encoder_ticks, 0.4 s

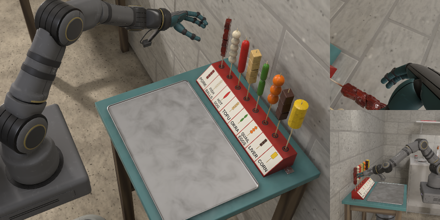R joints -30 37 1 91 -114 36 57, 643 190 207, 66 -63 -42, 70 72 3, 55, tips 12 6 105, 20 73 106, 5 74 106. Torso joints 569. Base. Camera 96 -730 1099, 27 58 -77, 91 -42 0
1712,2469,2059,3083,754,2458,2694,55,12,6,105,20,73,106,5,74,106,569,0,0,2048

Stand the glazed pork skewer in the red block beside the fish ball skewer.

1666,2354,2084,3227,788,2526,2699,65,12,1,105,20,78,106,5,78,105,569,0,0,2048
